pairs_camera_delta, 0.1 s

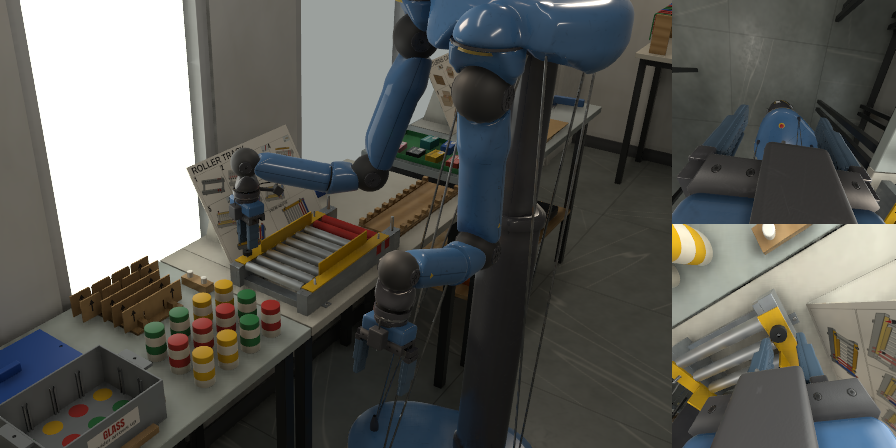R -232 44 1992, -2 89 46, -62 -38 69, 34. L 87 292 1447, -12 93 35, -77 -31 55, 94. Base. Camera 1081, 2 -88 -47

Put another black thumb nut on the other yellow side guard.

R: position x=+18 y=-44 z=+23 rotation rx=-1.0 ry=+0.0 rz=+1.1 grip=+10 | L: position x=+0 y=+0 z=+0 | base forward=+0 left=+0 turn_left=+0.0
